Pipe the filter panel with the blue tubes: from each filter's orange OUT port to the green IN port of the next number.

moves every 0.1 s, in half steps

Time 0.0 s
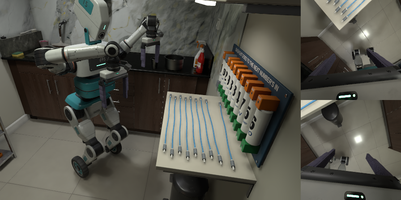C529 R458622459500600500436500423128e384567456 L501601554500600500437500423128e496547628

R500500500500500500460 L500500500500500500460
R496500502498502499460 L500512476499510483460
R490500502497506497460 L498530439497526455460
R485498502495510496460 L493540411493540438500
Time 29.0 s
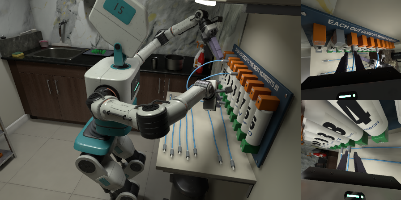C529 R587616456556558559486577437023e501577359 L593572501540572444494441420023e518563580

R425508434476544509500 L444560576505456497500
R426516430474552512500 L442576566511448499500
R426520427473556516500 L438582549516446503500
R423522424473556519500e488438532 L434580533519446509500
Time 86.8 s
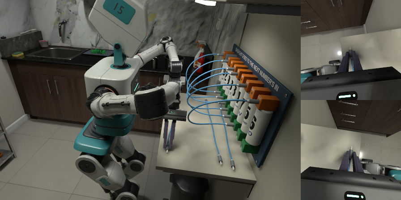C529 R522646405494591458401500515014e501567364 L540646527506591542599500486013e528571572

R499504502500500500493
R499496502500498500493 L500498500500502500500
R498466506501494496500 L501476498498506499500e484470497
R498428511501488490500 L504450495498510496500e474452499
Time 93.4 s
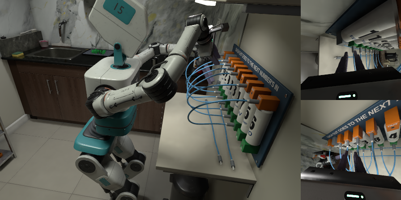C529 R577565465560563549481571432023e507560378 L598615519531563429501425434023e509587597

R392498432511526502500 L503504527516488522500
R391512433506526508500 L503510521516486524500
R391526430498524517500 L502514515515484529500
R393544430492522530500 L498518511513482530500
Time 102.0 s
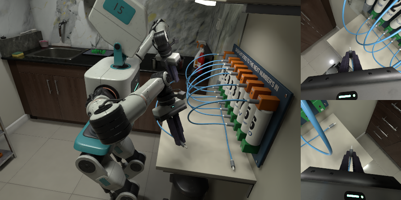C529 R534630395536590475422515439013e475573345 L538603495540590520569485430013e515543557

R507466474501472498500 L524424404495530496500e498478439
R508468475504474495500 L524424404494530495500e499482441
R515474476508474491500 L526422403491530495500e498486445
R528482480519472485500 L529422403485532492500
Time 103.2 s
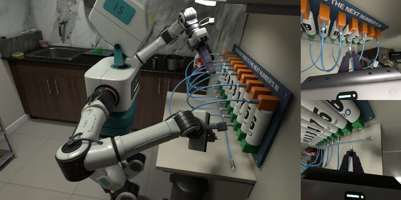C529 R564621395556562555484573433013e458593336 L566570439540576449499445416013e529553540

R571490525514488496500 L583516461487518499500
R550494512 L557510475
R523498504 L525504490498502499500
R503498503501500498500
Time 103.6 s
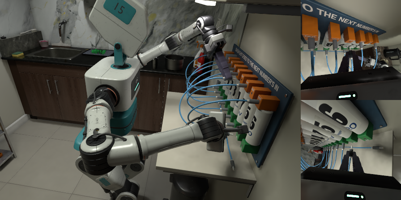C529 R577620400552556564491579439013e469590339 L582574432534572439489439422013e534559535

hold
hold
hold
hold
hold
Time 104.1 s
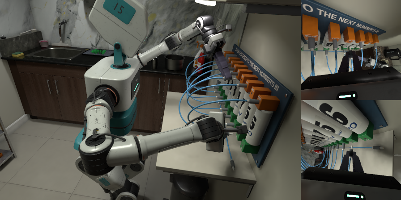C529 R577620400552555565492579439013e469591338 L581573432534572439489439421013e534559535

hold
hold
R511498499 L514498496
R521496500 L528498493
R524498497 L531500492
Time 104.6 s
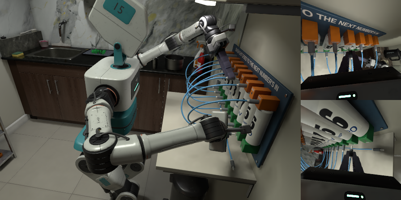C529 R580619400552555565491579439013e471590339 L585573431534572440489439421013e534559533

R521500497 L525500496
R520498499 L521498497
R520498499 L518500497
L514500499498498499500
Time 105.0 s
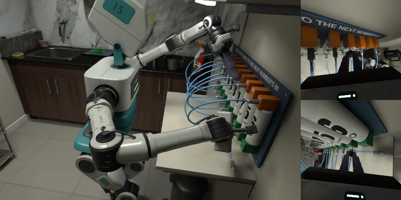C529 R583619399552556565491579439013e475589340 L588573430533572439489439421013e534560529

R508500499
hold
hold
R521500497500504497500 L528498498498496496500
R535498493 L544498496498496493500
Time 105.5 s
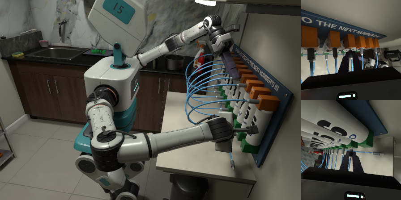C529 R583619399552556565491579439013e476589341 L589573430533572439489439421013e534560528

R543498490500506494500e523490510 L554496497497494492500
R554498487499508492500 L563494495496492489500
R549498487 L563494495
R545498489 L552494495
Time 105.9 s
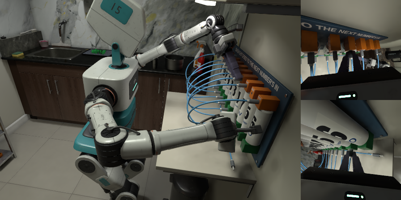C529 R585619399551557565491578439013e479588342 L591573430534573441489441420013e534561523

R532498491501508493500 L537496498494494492500
R515498495502506494500 L520498499494496495500
R504500498501504496500 L507498501493498496500
R497500500501504498500 L499500502496498499500
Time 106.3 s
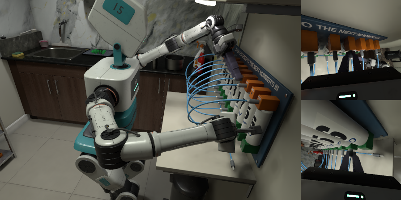C529 R585619399551556565491579439013e477589341 L591573430534572440488440421013e534561527

R496500502501502498500 L497500503
L497500503
hold
L497500503500500500500
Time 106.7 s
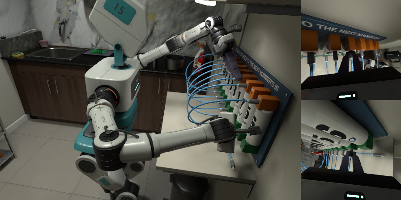C529 R585619399553555565491579440013e476589341 L591573430534571439489439422013e535561528

hold
hold
R494500500499500502516 L496500502502500501531
hold
hold
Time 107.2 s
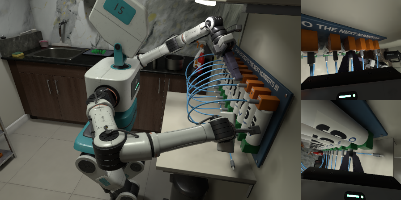C529 R585619399553556564491579439013e476589341 L591573430534572439489439422013e534561528

hold
hold
hold
R497498497 L496496505
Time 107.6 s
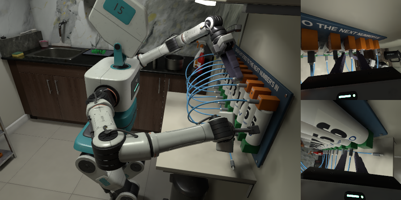C529 R585619399552556564491579439029e476589341 L590573430534572439489439421044e534561528

R483488483499500502500 L479480527494494500500
R467480468496502505500 L458462554487488502500
R464482463494506510500 L441458579479480506500
R471492466491510516500 L431466591472472507500e471494637
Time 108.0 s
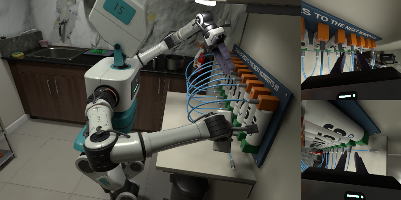C529 R579616393551559562487577437029e471588339 L582567440539567436497432427044e533559544

R484504470489512522500 L425480597472466507500
R491510474490514526500 L418494596475464510500
R497514476492516527500 L415512590484466515500
R501518477493518529500 L411530587494468522500
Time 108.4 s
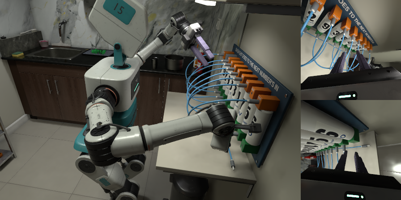C529 R576618387545572552466568435029e473584341 L565565461552558437519420443044e522559570

R504518480496520531500e532470518 L407552578505472537500
R506518481501522533500 L410572572510476549500
R507520483502524531500 L418588569509478559500e479512532
R503522484503524530500 L426594568503480564500e483532544
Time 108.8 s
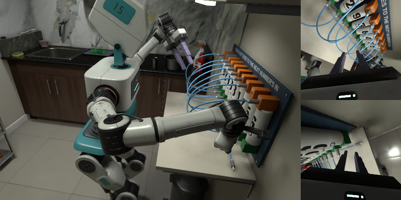C529 R578622383535582545441557442029e481579345 L546579477541575449554434447044e515560580

R499522489506524529500 L442598569491480562500e479562564
R498524490507524528500 L458602569480478557500e463590582
R495528490507524528500 L476602570472476547500e438610592
R491528492509522526500 L493598568465474536500e406616588
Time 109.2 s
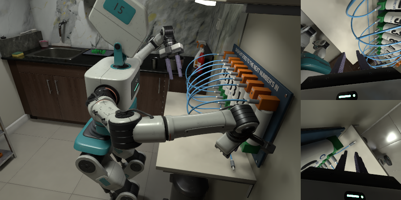C529 R577627381524586544421544457029e486578348 L536601492518579442584456467044e506579597

R491528492510524525500 L513594570463474526500
R494526495513526525500 L531588570463474521500
R495524496516526524500 L554580566464474516500
R497520497519526524500 L572572561464474514500
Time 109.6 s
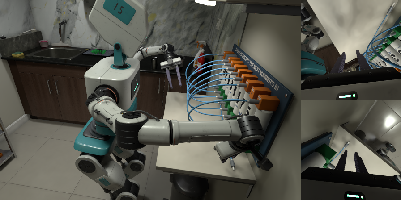C529 R575633379516586549407530478029e490580349 L543620507519563424594466495044e480599610

R500514497520526523500 L594560553468476512500
R505508497521528521500 L609546545472478513500
R510504498523528520500 L621532532475480513500
R514500499524526515500 L626522520478482513500
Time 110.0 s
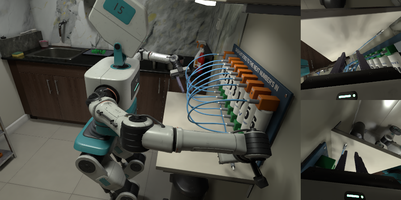C529 R576635379514579559401516502029e493583350 L565631517527546415596477518044e481600609

R516496500522524511500 L628514512481486515500
R516496500522524511500 L629506504484488515500e601488464
R520498502520524510500 L630502494485488514500e605488454
R524500506520522507500 L626502483485488514500
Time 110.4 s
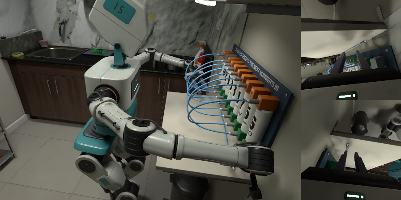C529 R580634379519570569402505522029e494587350 L593634519530538412595492529044e503598602

R526508512517518505500 L607508472488492511500
R525514514511512502500 L579510465492494509500
R515512510506506502500 L542504473
hold
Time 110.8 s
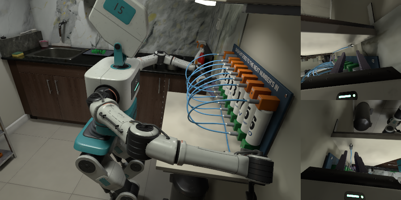C529 R585637381524564573405500531029e496590351 L611637514531535412594501533044e518600592

R500498500
L500496497
R502502501 L501500496
R503514508 L505514483
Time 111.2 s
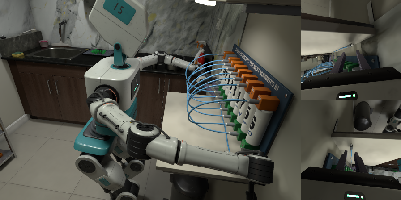C529 R585637382524564573405500531029e496590351 L611636513532535412594500534044e518600592

R504528517 L509526468
R507530519 L511528467
R507526517 L509524471
R505520515 L508522475
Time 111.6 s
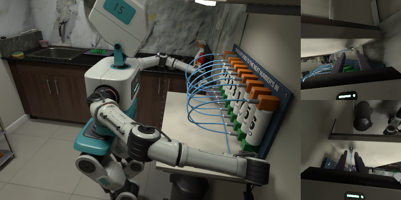C529 R586642385524564573405499531029e497592351 L613642507531534412594500534044e522603589

R502518513e502500501 L509518478
R502512507 L505510488
hold
hold
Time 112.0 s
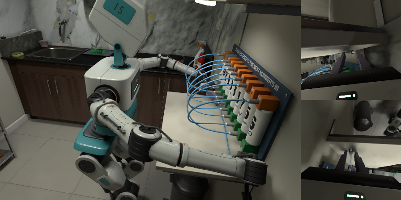C529 R587645387524564573405500531029e497592352 L614644504532534412594500534044e523604587

hold
R500500500500500500487 L500500500498500499472
hold
L500500500500500500500
hold
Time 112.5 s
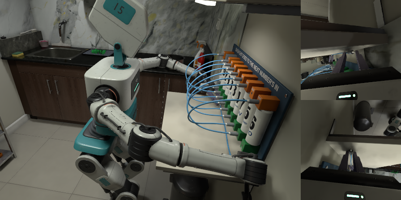C529 R587645387524564573405500531016e497592352 L614644504532534411594500534027e523604587

hold
hold
R485500502 L482502503500504500500
R459500507500498500500 L452502509500510500500e477490523
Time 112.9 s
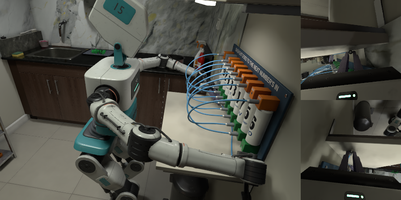C529 R586645387524564573405499531016e496592351 L613644504531534411595500533016e523604588

R431498511498494499500 L420500515500518500500
R412498518500490500500 L398498519500526500500
R402500520500488500500 L387500520500532500500
R399500521500486500500 L384500520500536500500
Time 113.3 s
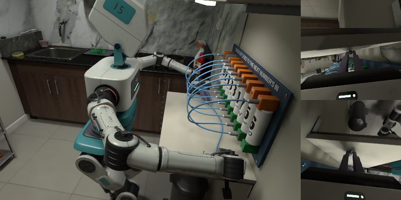C529 R568645391520565574403501525016e480591342 L592644508515534407599499516016e514603595

R401500519502486501500e428500476 L382500522502536501500
R401500519502488501500 L384500523502532501500
R403500519492488503500 L390502523511528499500
R412502516475490507500 L398502519531522498500
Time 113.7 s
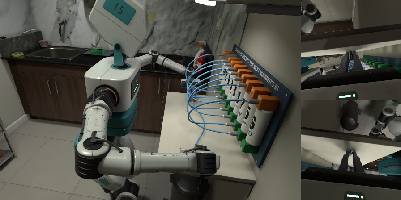C529 R546645395513566574401500517016e463593337 L567644512494537407600499493016e504602602

R423504512461494508500 L410504517551514497500
R430504507451496507500 L420504515563508495500
R437504505447498509500 L429504515569506491500e483470504
R444506504445500511500 L438506512570502490500
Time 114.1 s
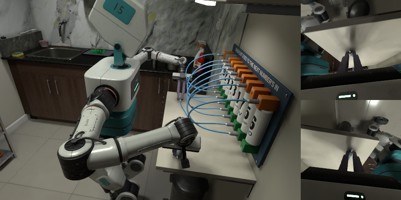C529 R532645397508585551401501514016e457592336 L551645515490569428599500486016e496597605

R453506502445500511500 L448508513570500490500
R462506501444500509500 L458508511570500490500
R472504502447500509500e573434527 L472506507569500491500e584436444
R483502501447500509500e586422541 L482506505569500491500e598424419
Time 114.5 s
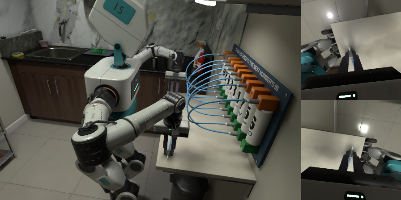C529 R522647397501600507401500515016e468582340 L540646518497598479599500485016e508586598

R491500498447500509500e597422556 L490502505570500490500e602420393
R495496496447500509500e601430570 L496500505570500490500e597426372
R498498496452500509500 L500498503559500491500
R500502497465500507500 L502500501545500494500
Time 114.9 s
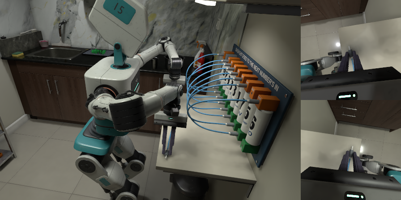C529 R521646396495594467401500515016e488567354 L539646519505595530599500485016e528571573

R500502500479500503500 L500502500528500495500
R500502500492500501500 L498502499513500498500
hold
hold
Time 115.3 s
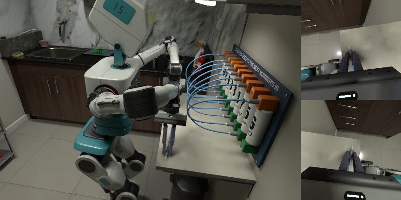C529 R521646396494590458401500515016e494564360 L539646519507590543599499485016e532569563

hold
R500504500502500501484 L498504499497500500492
L498504499499500502492
L498504499497500503484
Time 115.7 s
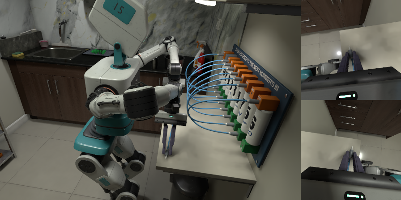C529 R521646396494590458401500515014e494564360 L539646519507590543599499485016e532569563

hold
hold
hold
R500502500 L500502500
R499482502501496498500 L497476497497504497500
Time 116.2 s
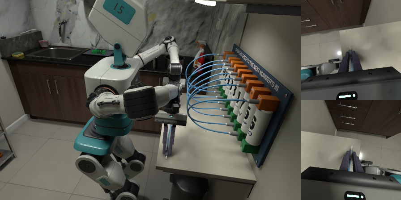C529 R521646396494590458401500515013e494564360 L539646519507590542599500485013e532569564

R498454506501494498500 L494438495495512493500e466448505
R499440510500488497500 L493406486495526485500e448424510
R505446510500478494500 L496392478493540475500e443434519
R512462508501472493500 L500394473490550469500e446456535
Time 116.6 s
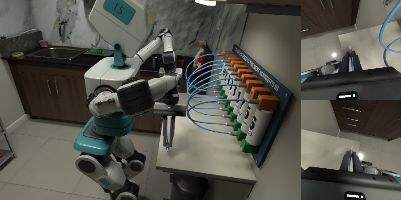C529 R521636398501591458400503504013e490560359 L538628516525590536594487467013e522556566

R515474508501470493500 L502402470485554471500e446476549
R517482502499468492500 L510402464483554474500e451494556
R520484496499466492500 L517398459481554476500e458510557
R523480486501466493500 L525394453483550480500e473512540
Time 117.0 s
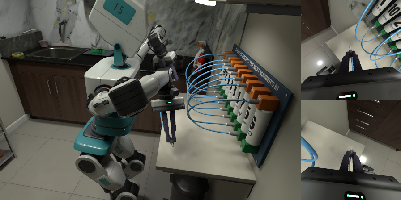C529 R524631398514590459402508483013e485560356 L540609510550586512572466440013e512554578

R524476476502466494500 L533394444486544488500e490504515
R525474466502466494500 L537398434492536493500e505488483
R526472461502466494500 L539406425495528496500e516476458
R526472464504468493500 L536416414497524497500e522468439
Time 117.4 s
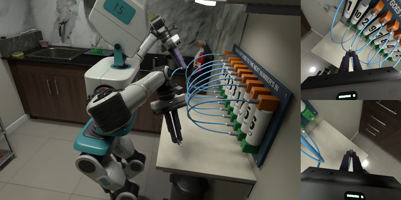C529 R530625392530590468411514456013e474567347 L548583495557581486546455423013e512552575

R528474468505470491500 L534426404497522497500e522466426
R529478473505470488500 L529438395495520496500e522468421
R531482480508470488500 L522448387493520496500e520472419
R532486485511470488500 L518458380491520495500e518480420
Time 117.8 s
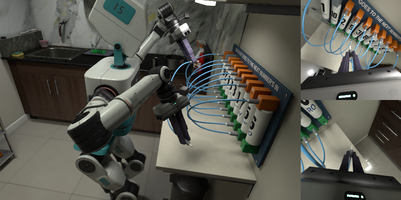C529 R536620386541589479423522440013e463576341 L553570475555580477534453419013e517545558

R532490491511470488500 L513466376487520494500e520490419
R532492494512470486500 L512472372484520494500e523502422
R535492496515470486500 L512480372483522495500
R538496499518470486500 L512488372481522497500
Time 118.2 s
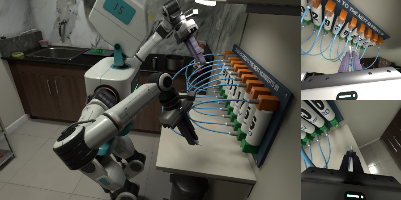C529 R544618384553585500443536426013e455586337 L557563445552575460519444419013e521544540

R543498500519468487500 L513496370480524496500
R548500503522466487500 L520508371477526496500
R555504504523462489500 L527520375473528497500
R567508503525460490500 L542534388472528499500
